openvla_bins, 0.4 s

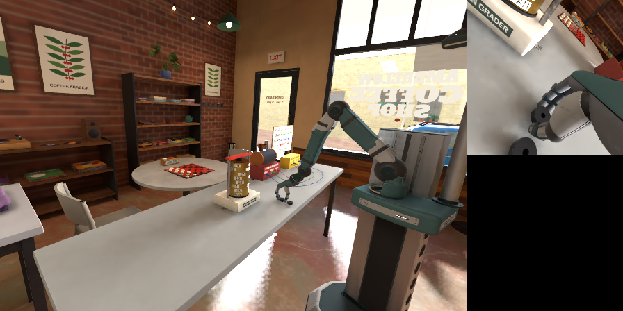R 297 266 1274, -4 97 23, -72 -19 67, 28, tips 15 25 125, 21 68 126, 4 69 125. Base. Camera 550, 4 -97 -22

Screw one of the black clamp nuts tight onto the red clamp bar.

128 128 128 128 128 128 31 128 132 127 128 125 127 128 127 127 128 128 128
